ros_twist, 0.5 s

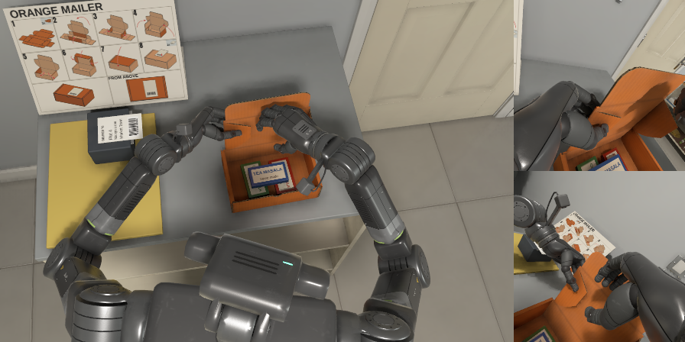R 463 -16 1054, 27 42 -87, 55 67 50, 43, tips 15 18 124, 21 75 125, 4 76 125, -13 76 122, -28 78 110. L 518 66 975, 11 -88 -47, -99 -13 1, 3, tips 15 -38 123, 22 -57 125, 5 -55 124, -12 -57 120, -28 -54 109. Base. Camera -80 -13 2048, 42 2 -91, 10 -100 2

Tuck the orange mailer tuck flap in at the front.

right_twist: {linear: {x: 0.112, y: 0.054, z: 0.128}, angular: {x: 0.50, y: -0.02, z: -0.67}}
right_gripper: {position: 0.043}
right_thumb: {thumb_x: 0.000, thumb_y: 0.000, thumb_z: 0.000}
right_index: {index_x: 0.000, index_y: 0.000, index_z: 0.000}
right_middle: {middle_x: 0.000, middle_y: 0.000, middle_z: 0.000}
right_ring: {ring_x: 0.000, ring_y: 0.000, ring_z: 0.000}
right_little: {little_x: 0.000, little_y: 0.000, little_z: 0.000}
left_twist: {linear: {x: -0.001, y: 0.001, z: 0.001}, angular: {x: 0.00, y: 0.00, z: 0.00}}
left_gripper: {position: 0.000}
left_thumb: {thumb_x: -0.003, thumb_y: -0.002, thumb_z: 0.000}
left_index: {index_x: 0.000, index_y: 0.000, index_z: 0.000}
left_middle: {middle_x: 0.000, middle_y: 0.000, middle_z: 0.000}
left_ring: {ring_x: 0.000, ring_y: 0.000, ring_z: 0.000}
left_little: {little_x: 0.000, little_y: 0.000, little_z: 0.000}
cmd_vel: {linear: {x: 0.000, y: 0.000}, angular: {z: 0.000}}
